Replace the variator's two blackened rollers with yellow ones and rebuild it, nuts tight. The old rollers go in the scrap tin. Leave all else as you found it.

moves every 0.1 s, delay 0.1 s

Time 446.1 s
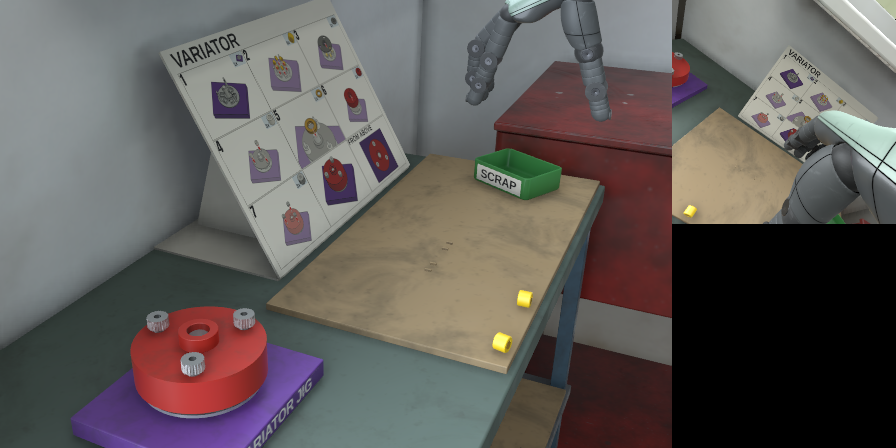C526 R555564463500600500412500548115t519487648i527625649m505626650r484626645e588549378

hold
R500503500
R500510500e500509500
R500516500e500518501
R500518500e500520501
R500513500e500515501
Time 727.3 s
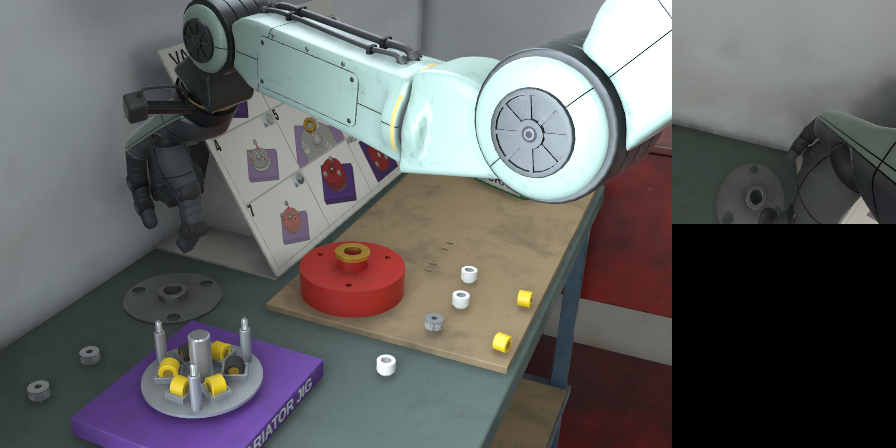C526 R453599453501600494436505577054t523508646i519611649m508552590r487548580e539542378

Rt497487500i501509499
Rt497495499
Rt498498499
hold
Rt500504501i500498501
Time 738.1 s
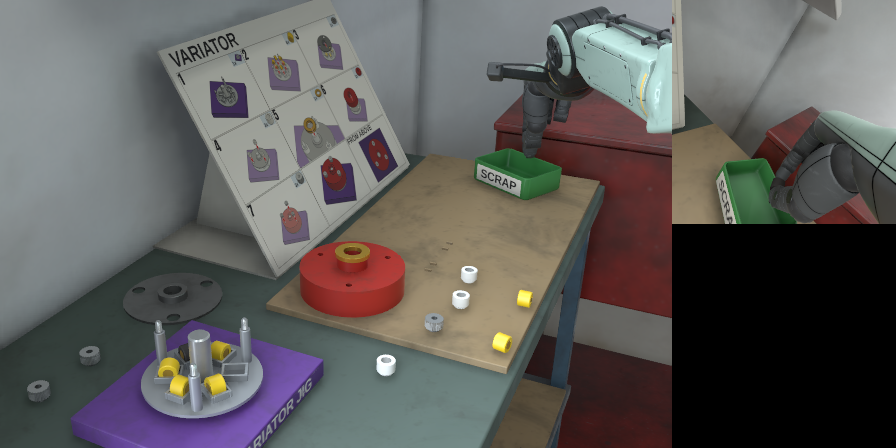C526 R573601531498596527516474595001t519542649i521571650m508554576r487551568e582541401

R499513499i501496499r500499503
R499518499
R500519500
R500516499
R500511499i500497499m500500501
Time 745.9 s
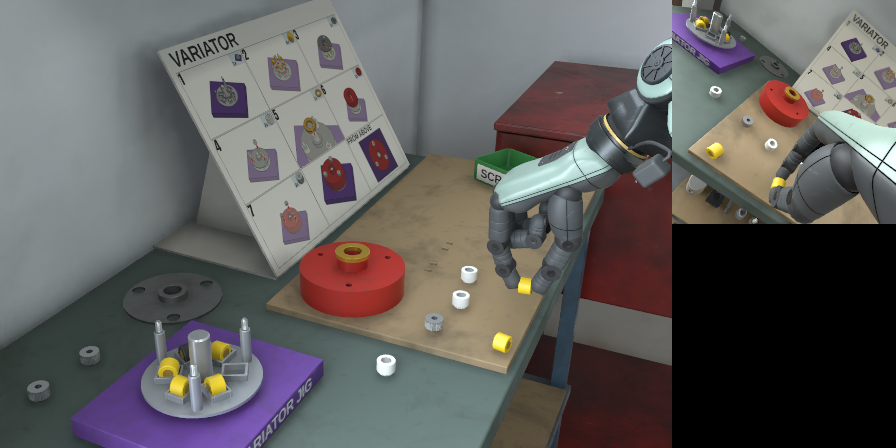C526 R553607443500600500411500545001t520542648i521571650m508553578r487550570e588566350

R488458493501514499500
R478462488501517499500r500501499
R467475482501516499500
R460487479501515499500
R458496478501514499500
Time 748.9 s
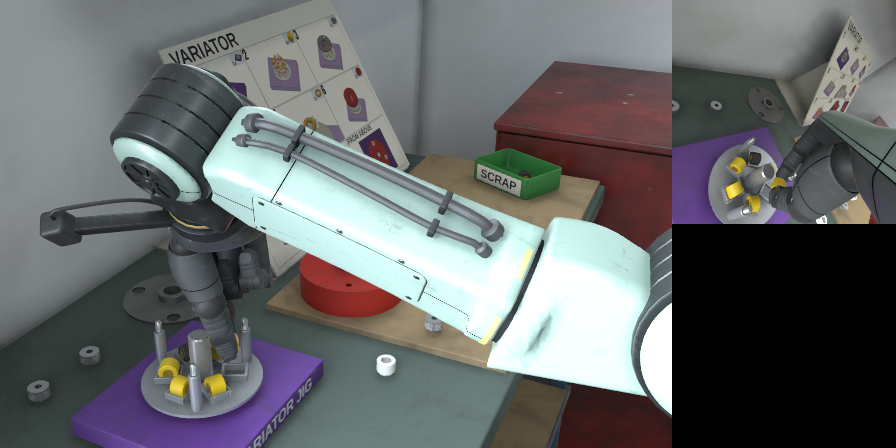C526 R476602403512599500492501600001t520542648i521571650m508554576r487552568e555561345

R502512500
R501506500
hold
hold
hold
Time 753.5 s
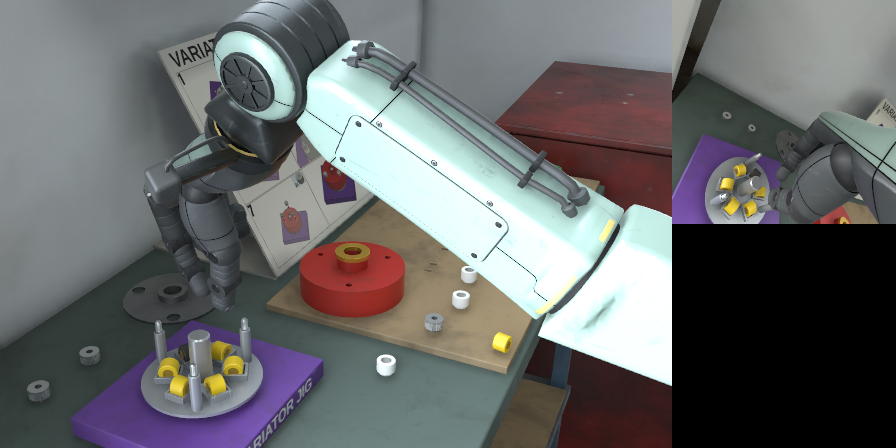C526 R472589404508599509431499572003t520540649i521572650m508553589r486549580e564563345

R496499502500482501500
R496499502500482501500
R496500503499482501500
R496501503499482501500
R496501503500482500500
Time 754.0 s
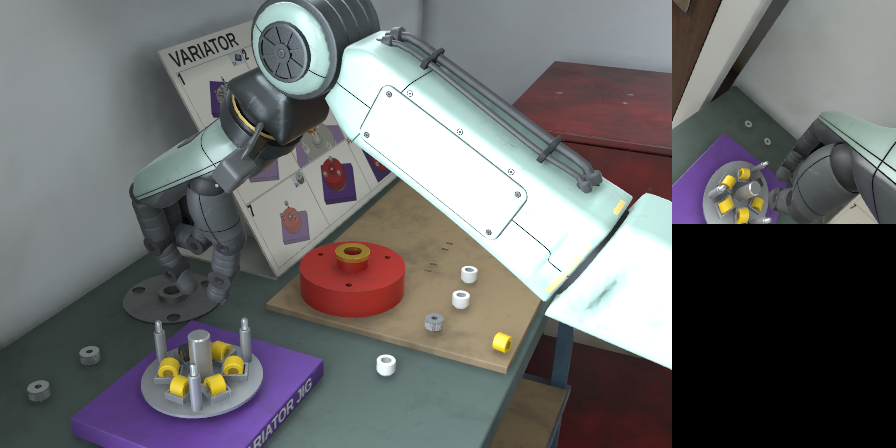C526 R470588405504599512410499543003t519540649i521572650m508553589r486549580e565563348

R496501502500482500500
R497501502500483501500
R498503502500483501500
R498503502500482500500
R498503502499482500500
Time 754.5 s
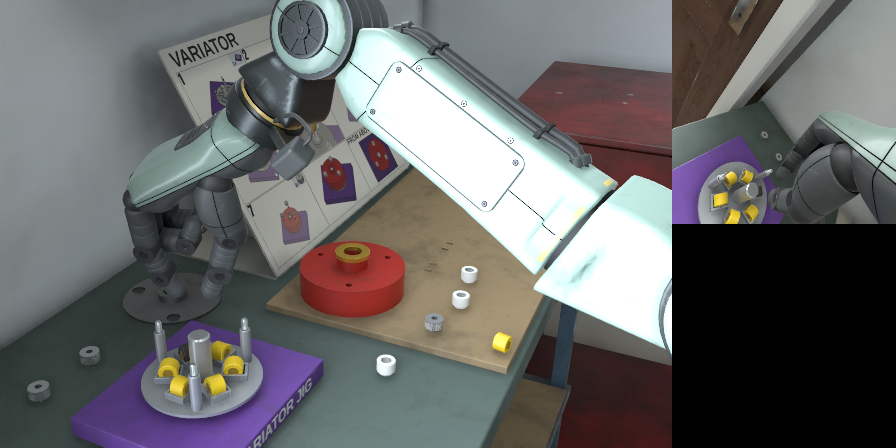C526 R468589406499599513401498510003t519540649i521572650m508553589r486549580e563562352

R498503502499482501500
R499504501500482500500
R498504501500482500500
R499504501499482500500
R499504501499482500500
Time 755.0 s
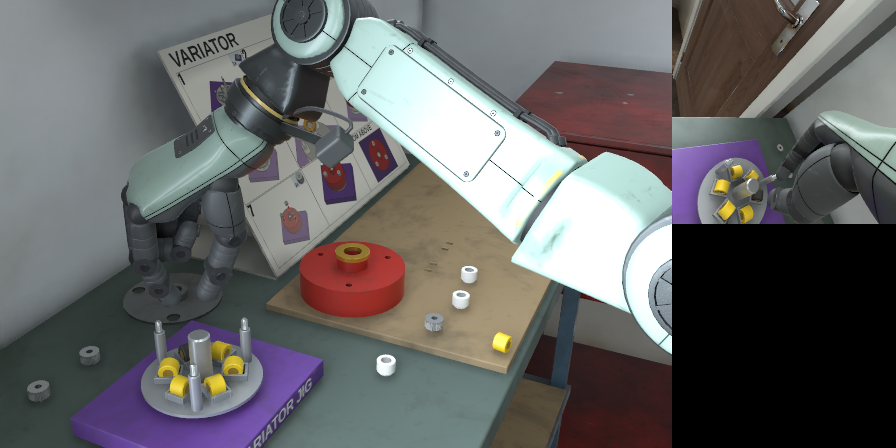C526 R467591407495599512403498475003t519540649i521572650m508553589r486549580e560559359

R500505501500482500500
R500505501500482500500
R500505500499484500500
R500503500499490500500
hold
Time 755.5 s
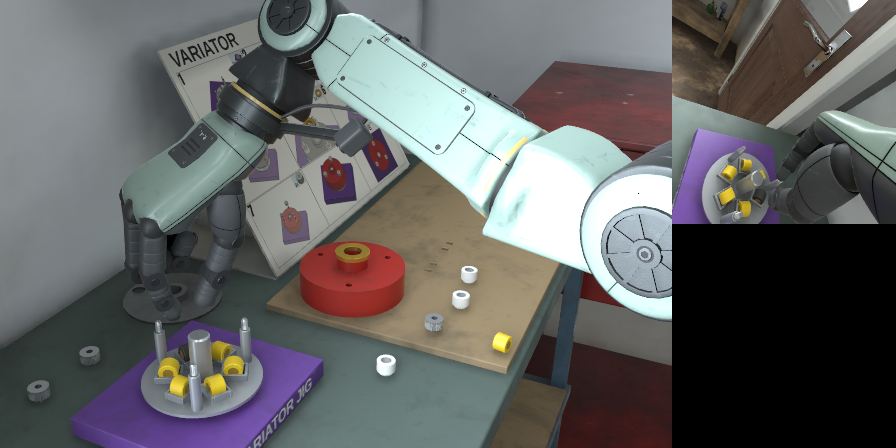C526 R466594407491599509417497444003t519540649i521572650m508553589r486549580e555555366

hold
R500503500
R499508501
R499513501
R498517501
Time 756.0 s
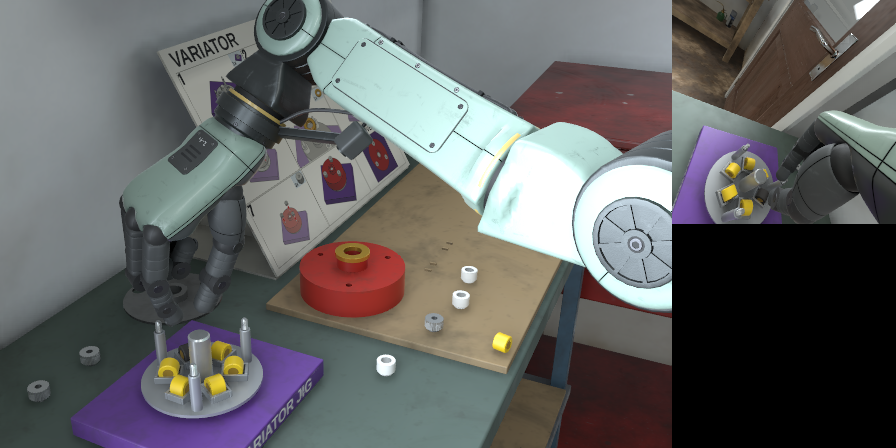C526 R466596407491599508419497441003t519540649i521572650m508553589r486549580e554555367

R498519501
R498519502
R499516502
R499511501
R500506500
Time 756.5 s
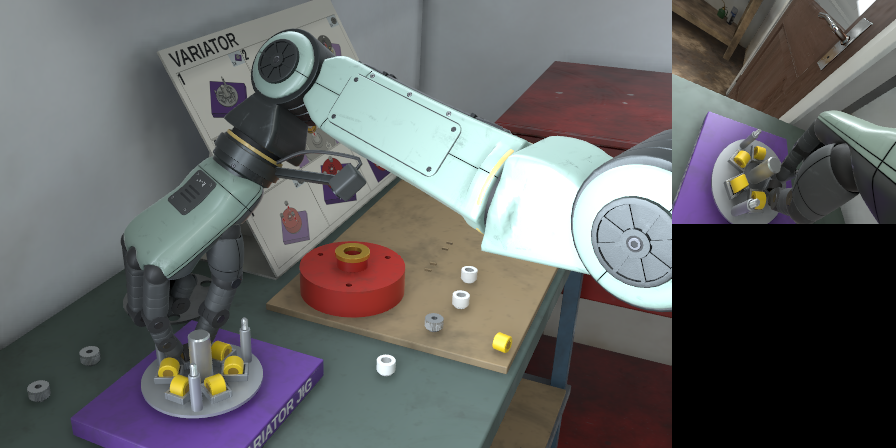C526 R465606408491599508419497441003t519540649i521572650m508553589r486549580e554555367

hold
hold
Rt500504500
Rt500505500
Rt500501500i500499500
Rt501504499i501495499m500500499r500500499
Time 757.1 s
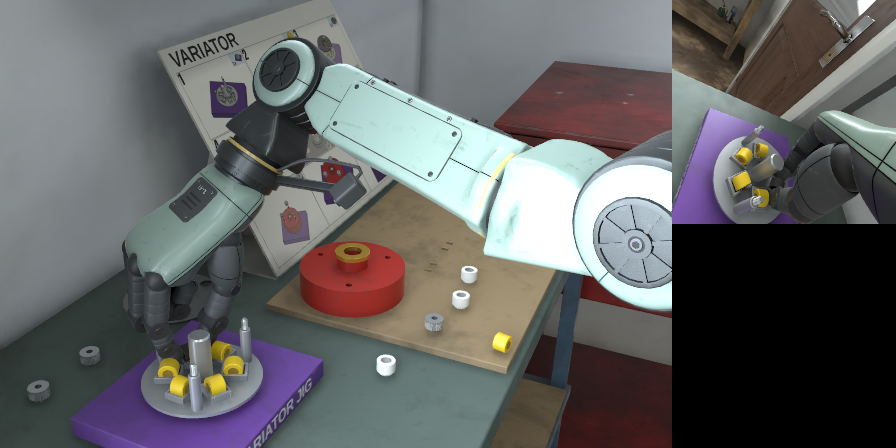C526 R465607409490599508419497442002t519541649i521572650m508553589r486549580e554555367

Rt501507497i501491497m500500496r500500496
Rt501508497i501491497
Rt501509497i501491497m500500496r500500496
Rt501510498m500500496r500500497
Rm500500496r500500497
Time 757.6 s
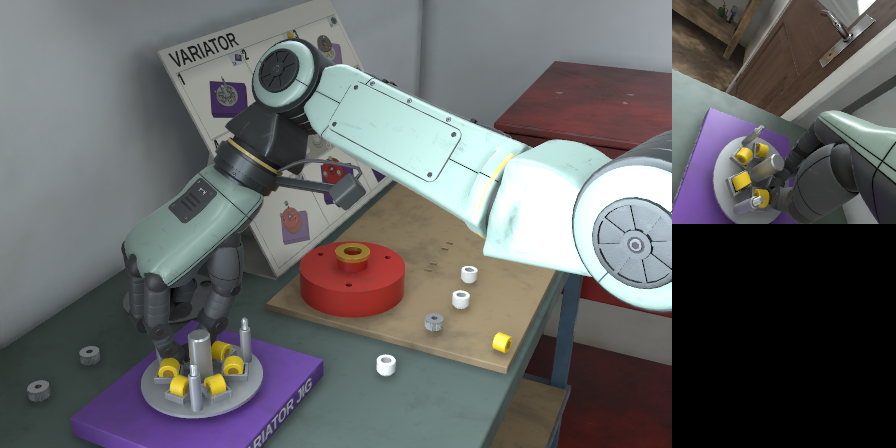C526 R465607408491599508419497442001t519541648i522570650m508553586r486549576e554555367

Rm500500496r500500497
Rm500500496r500501497
R500497499
R501490499m500500497r500501497
R502480498m500500497r500501497
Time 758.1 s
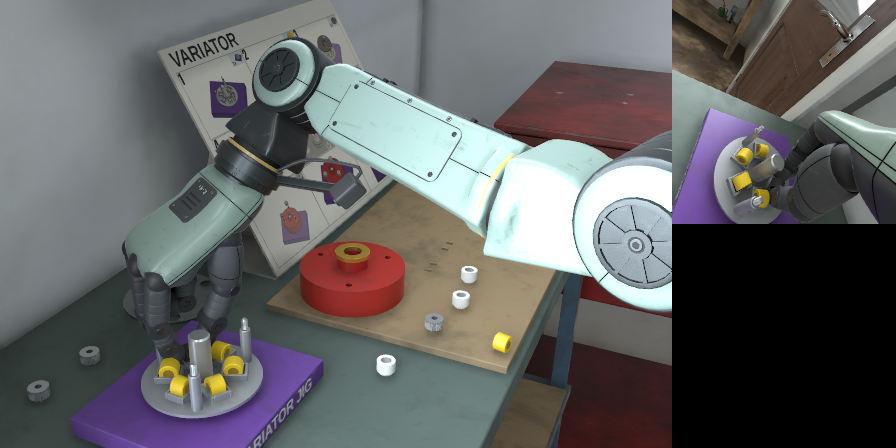C526 R465607408491599508419497442001t519542649i521570650m508553580r486549571e554555366

R502472498
R502471498m500501498r500501498
R502474498
R502483499
R501493500
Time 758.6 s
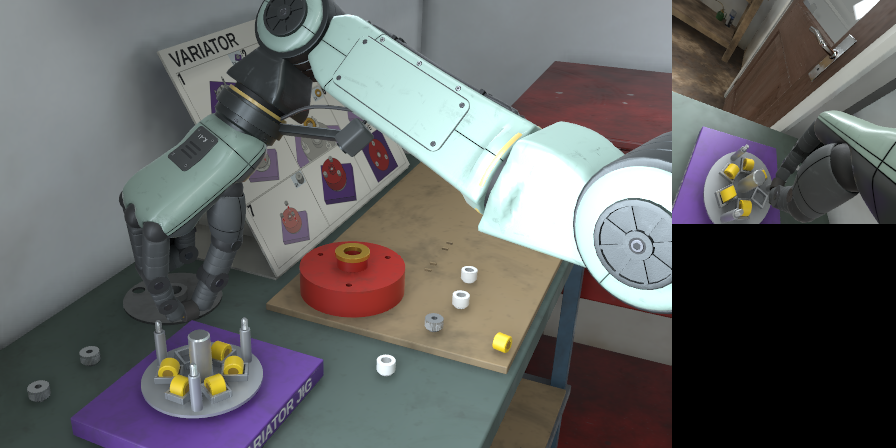C526 R466593407490599508419497442001t519542649i521570650m508554576r486551568e554555366

hold
hold
hold
R500499500
Re499505501
Re499509501
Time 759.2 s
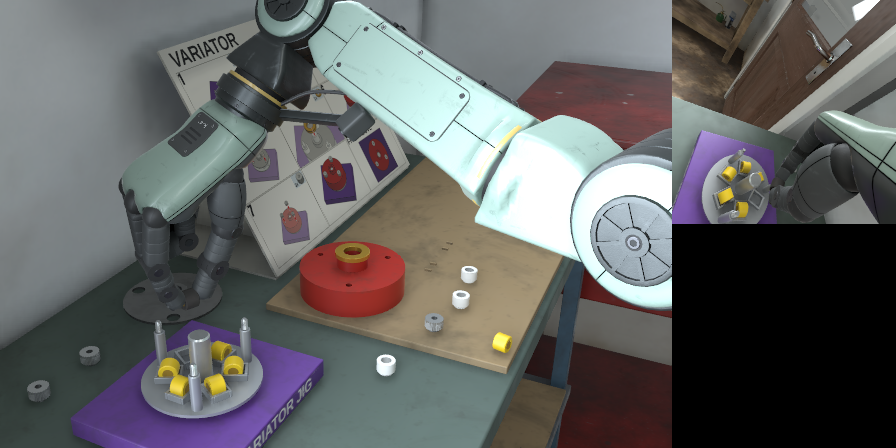C526 R467591407491599508419497442001t519542649i521570650m508554576r486551567e554555367

Re498512502
R499499500e497513503
Re496514503
Re496515504
Re496516504
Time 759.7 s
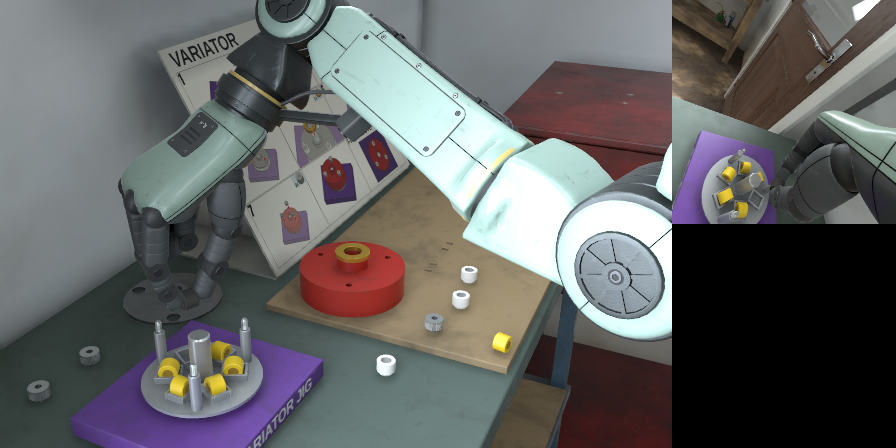C526 R467591407491599508419497442001t519542649i521570650m508554576r486551567e552561368

Re496516504
Re496515504
R500500500e496514504
Re496512504
R500500500e497510503
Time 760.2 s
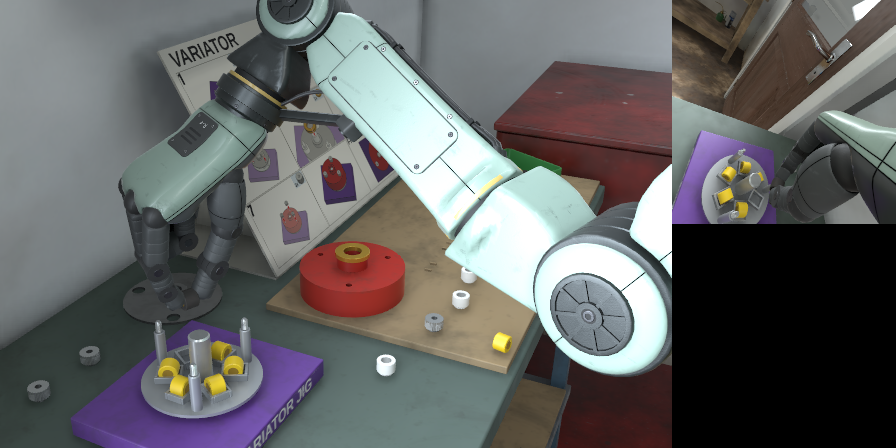C526 R467591407491599508419497442001t519542649i521570650m508554576r486551567e550570370

Re498507502
R500501500
hold
R500500500
hold
hold
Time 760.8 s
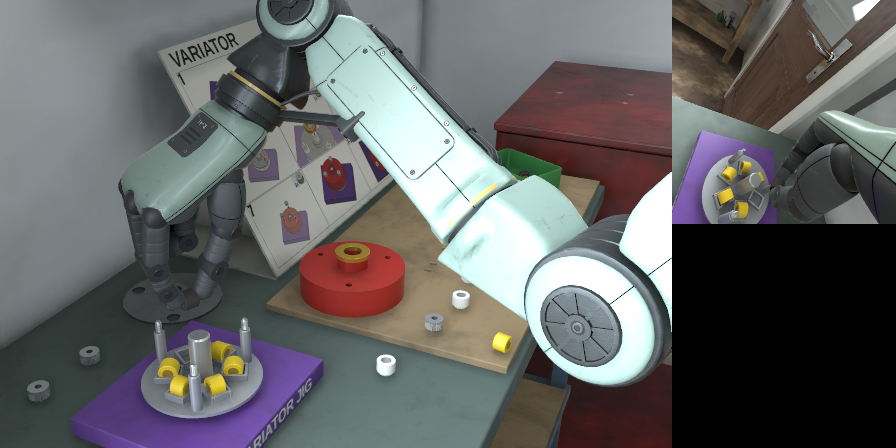C526 R467591407491599508419497441001t519542649i521570650m508554576r486551567e549573371

R506496508500505500500
R513492517500510500500
R521495526499514500500
R527500533499516499500t502510497i501492498r500501500
R531502538499517499500
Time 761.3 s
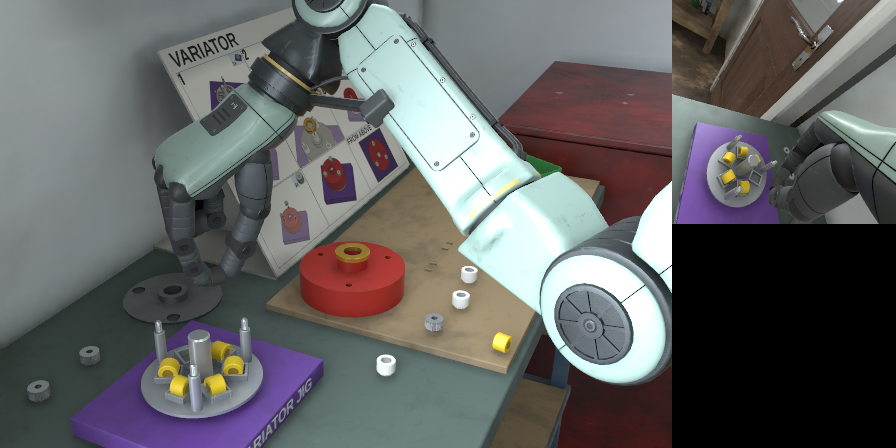C526 R474589416492599509410497456001t519542649i521570650m508554576r486551567e552573373

R532503541499517499500
R533503542499518499500
R533503542500518499500
R533504541500518499500
R533504541499518499500
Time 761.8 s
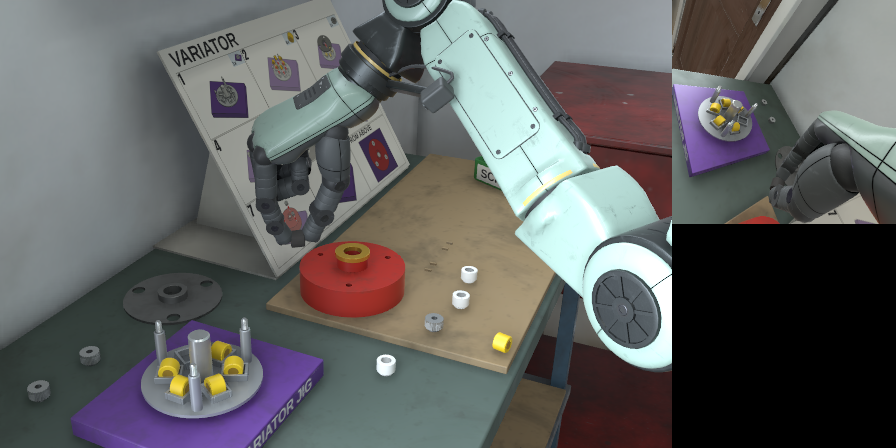C526 R492591439496600508401497488001t519543649i521571650m508554576r486552567e562575377

R533503542500518499500
R532503542500518499500
R533503542500518500500
R533503542500518500500
R533504542499518499500
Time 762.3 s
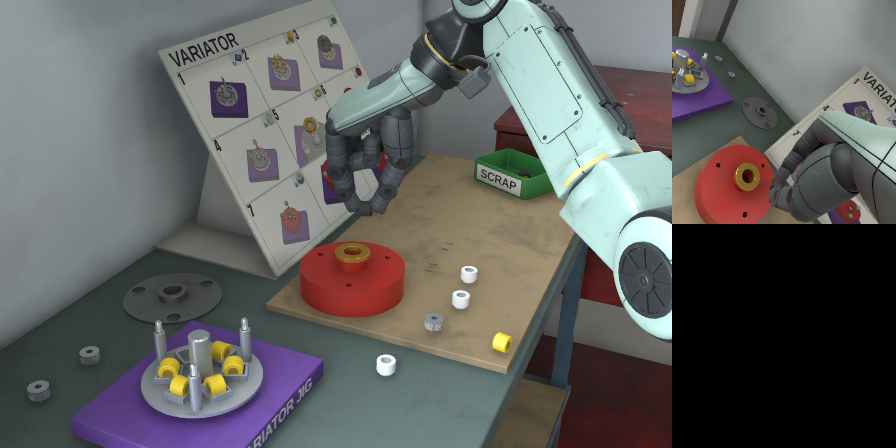C526 R511593462499600506403498523001t519543649i521571650m508554576r486552567e569573384

R533503542499518499500
R533503542500518500500
R533503542500518500500
R533503542500518500500
R532503542500518500500
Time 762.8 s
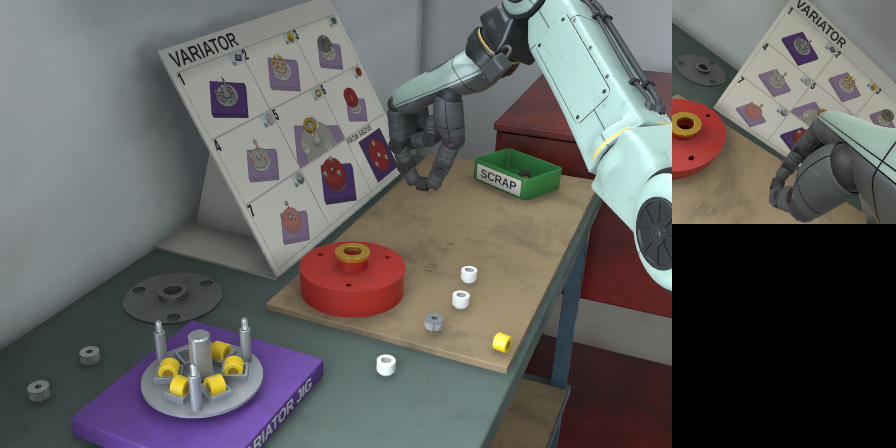C526 R530595485501600503417499555001t519543649i521571650m508554576r486552567e575569392

R532503542500518500500
R533503542500519500500
R533503542501518500500
R533502542501518500500
R533502542500518500500
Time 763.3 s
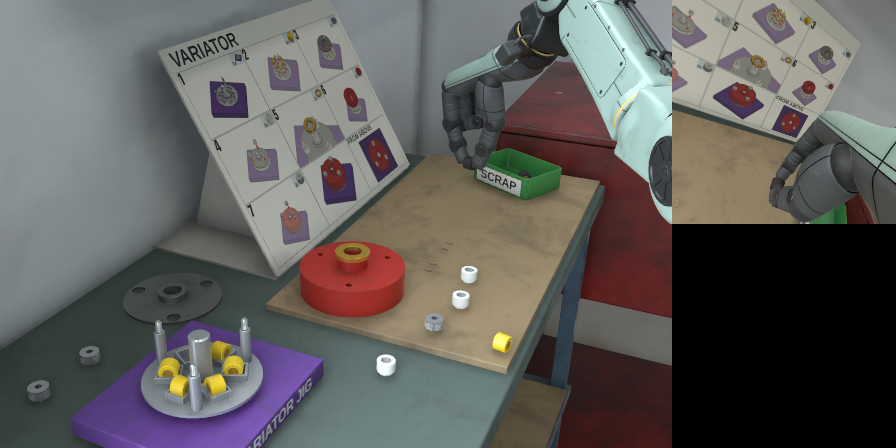C526 R548597509501600501440500580001t519543649i521571650m508554576r486552567e580561403

R531503541500518500500
R528504536501516500500
R523504530501514500500
R516505522501511500500
R510505515502508500500
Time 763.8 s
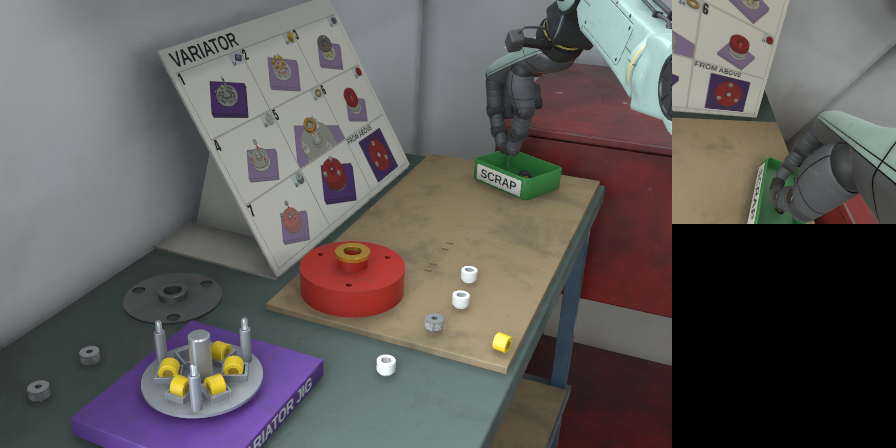C526 R564599528500600499467501595001t519543649i521571650m508554576r486552567e584547415

R504504507
R500501502501501499500
hold
hold
hold
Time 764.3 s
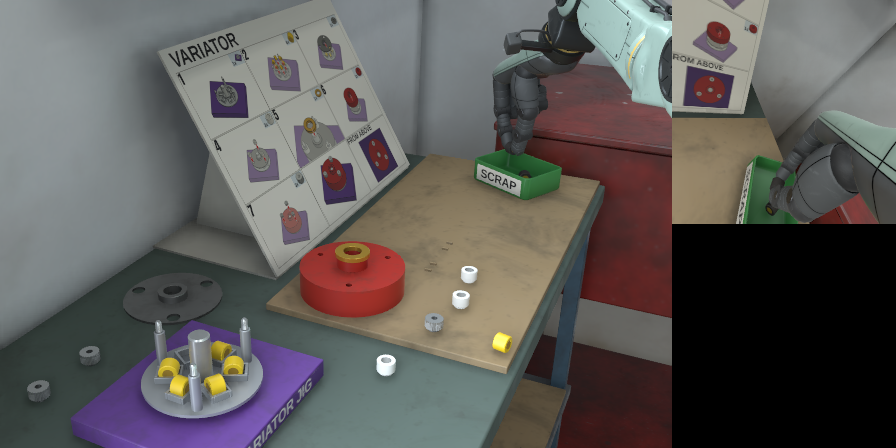C526 R566600531500600500472500596001t519543649i521571650m508554576r486552567e584544418

hold
R500507500
R500515500
R500519499
R499518500
R499516500
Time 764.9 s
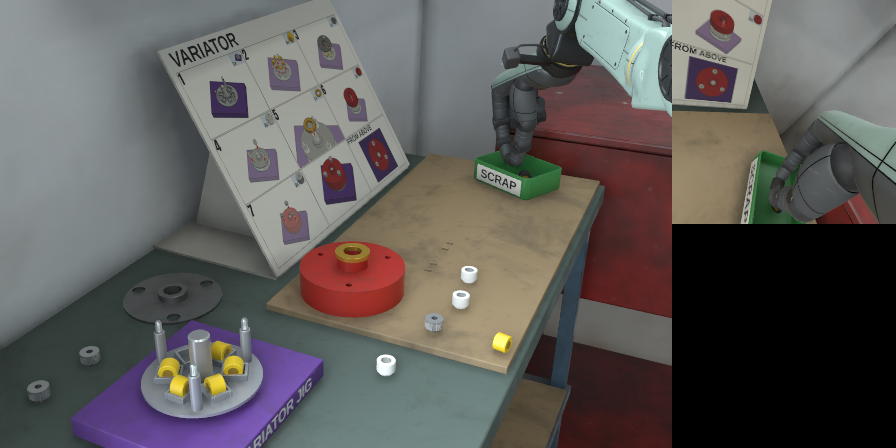C526 R566606531501600500472500596001t519543649i521571650m508554576r486552567e584544418

R500511500t501506498i501493498
R500506499t500502499i500498499
Rt500499500i500501500
hold
R500499500t500499500i500501500
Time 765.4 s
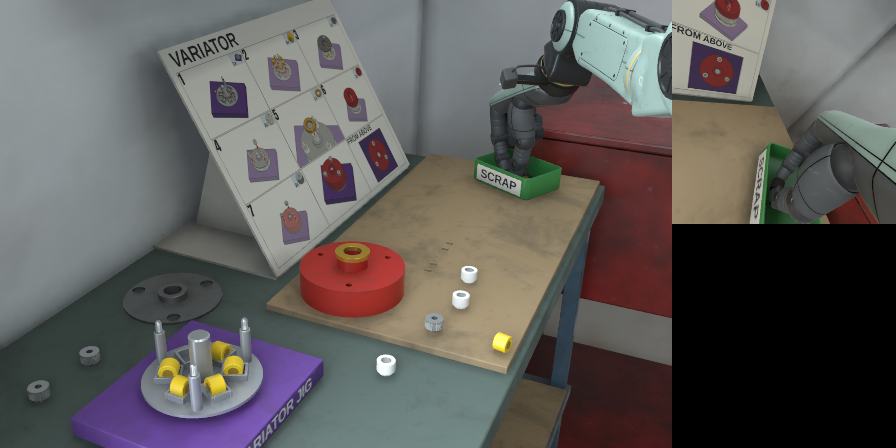C526 R566611531500600500472500596002t519541649i521571650m508554576r486552567e584543418

Ri500501500
Rt500497500i499503500
Rt500496500i499504500m500499503r500499503
Rm500498505r500499506
Rm500499509r500499506
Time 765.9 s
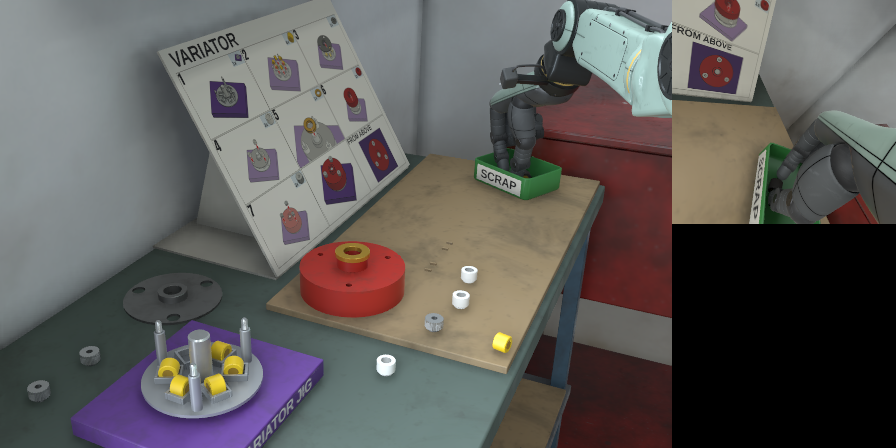C526 R566611531500600500472500596007t519538649i521575650m508554576r486552568e584543418

Rm500501506r500499507
Rm500500504r500499506
Rm500500503r500498505
Rm500500503
hold
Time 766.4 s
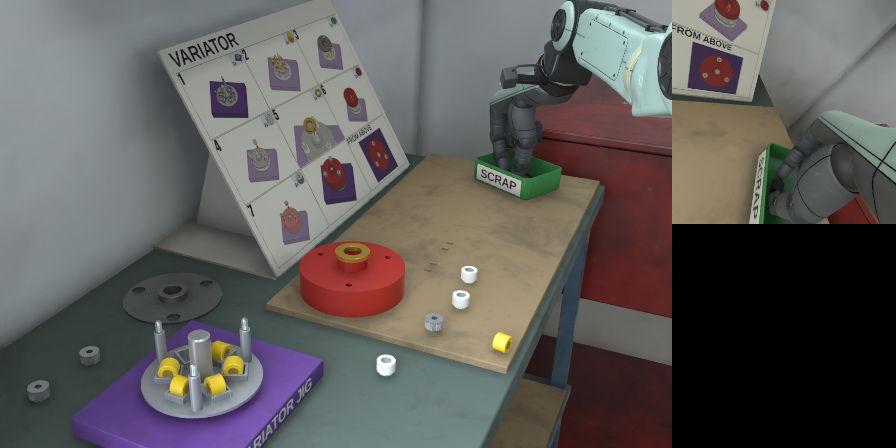C526 R566611531500600500472500596009t519537649i521577650m508553585r487549578e584543418

R500499500m499500503r500500501
R500492500
R500484500
R500477500m500500501
R499475498
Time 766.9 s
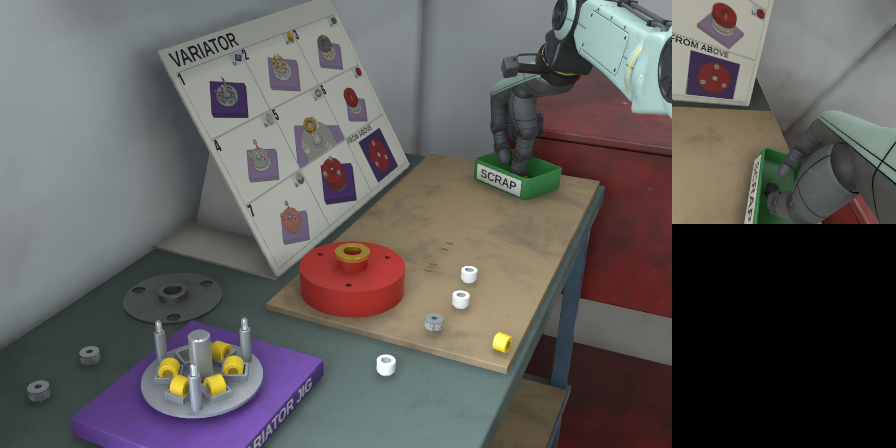C526 R566606531500600500472500596009t519537649i521577650m508552589r486549580e584544417

R497481487500499500500
R495490475499497500500
R493495468499495500500
R492495464499494500500
R492497461499494500500
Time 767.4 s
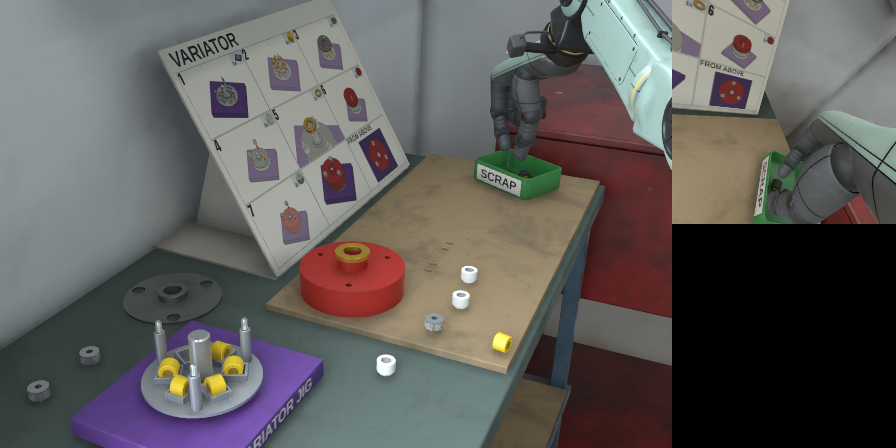C526 R564598520500600501467499595009t519537649i521577650m508553590r486549580e584554410

R492497457499494500500
R491496452499493500500
R489496449499493501500
R489496448498493501500
R489496449498492500500
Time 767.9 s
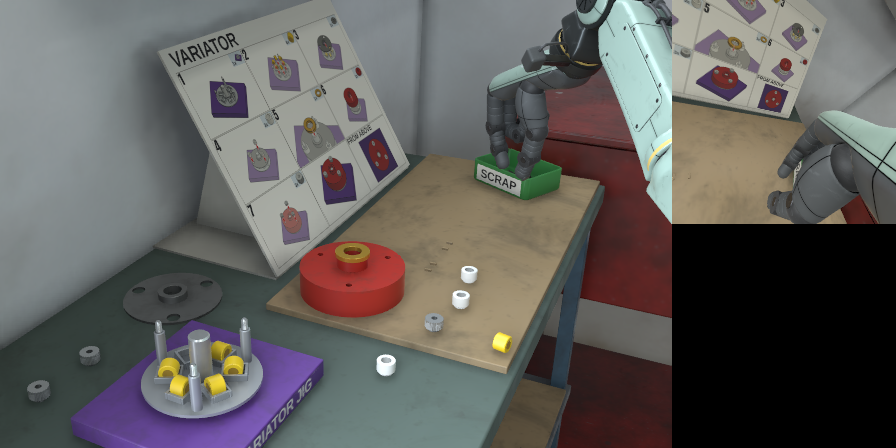C526 R558596494500600502456498590009t519537649i521577650m508553590r486549580e584570391

R489496449498492500500
R490496449498493500500
R490496449499493500500
R489495449499492500500
R489495449498492500500
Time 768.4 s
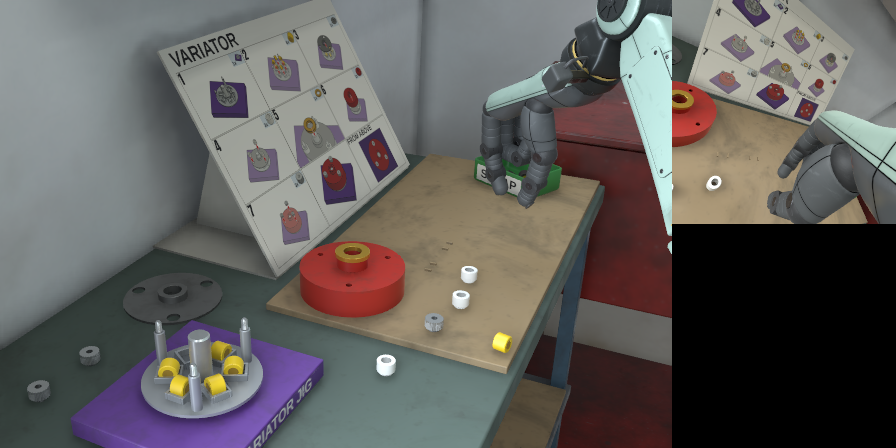C526 R552593466500600502444498583009t519537649i521577650m508553590r486549580e584581373

R489496449498493500500
R489496449498493500500
R489496449498492500500
R489498449499492500500
R490508453499492500500
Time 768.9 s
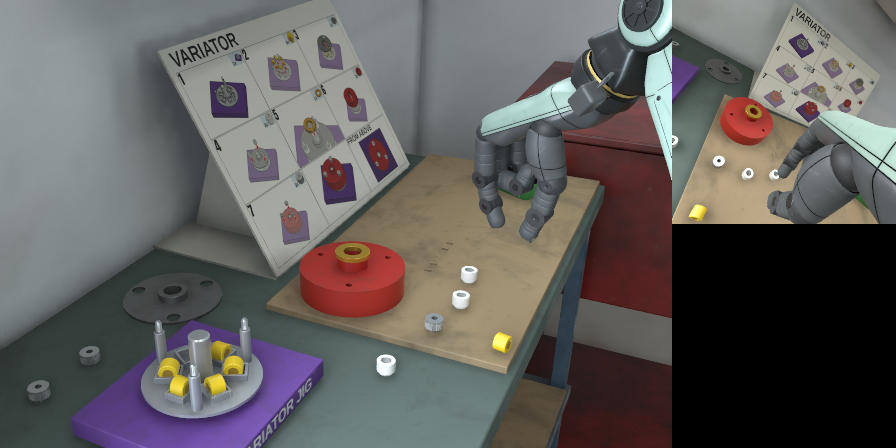C526 R546590438500600501433499575009t519537649i521577650m508553590r486549580e585587355

R491520458498491500500
R494529471498491500500
R497532486499493500500
R499529496499495500500
R500522499500497501500
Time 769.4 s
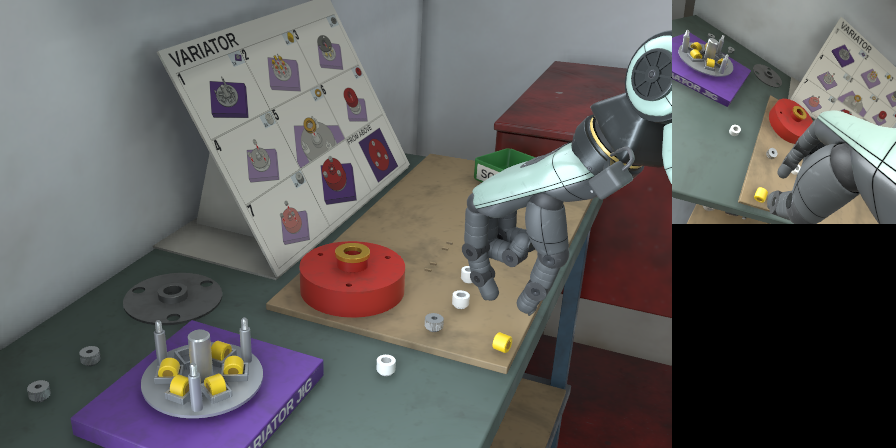C526 R543603422501600500423500564009t519537649i521577650m508553590r486549580e588589336

R500512500
R500504500500500500500
hold
hold
R499503500500501500500
